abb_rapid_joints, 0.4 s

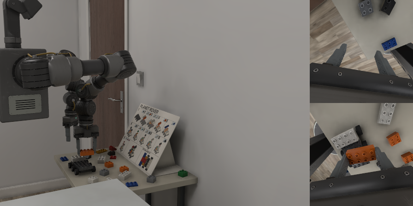R joints 96 -5 -123 119 -58 -10 -46, 344 -34 87, 0 0 -100, 97 -25 0, 63. L joints 96 28 -126 130 -60 -17 -42, 368 219 92, 0 0 -100, -74 -67 0, 71. Torso joints 793. Base. Camera -253 -1456 571, 56 81 -16, 82 -57 1
T_ROB_R: MoveAbsJ [95.8,-5.0,-122.8,119.2,-57.8,-10.4,-46.1], vmax, fine, tool0;
T_ROB_R: g_MoveTo 62.8;
T_ROB_L: MoveAbsJ [95.7,28.1,-126.3,130.4,-60.1,-16.7,-42.1], vmax, fine, tool0;
T_ROB_L: g_MoveTo 70.8;
Set_torso [792.5];
Set_base [0.0,0.0,0.0];

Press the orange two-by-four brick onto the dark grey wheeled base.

T_ROB_R: MoveAbsJ [94.3,-8.9,-123.5,120.9,-58.0,-13.1,-51.1], vmax, fine, tool0;
T_ROB_R: g_MoveTo 52.0;
T_ROB_L: MoveAbsJ [95.8,28.1,-126.3,130.3,-60.1,-16.6,-42.0], vmax, fine, tool0;
Set_base [0.1,0.0,0.0];
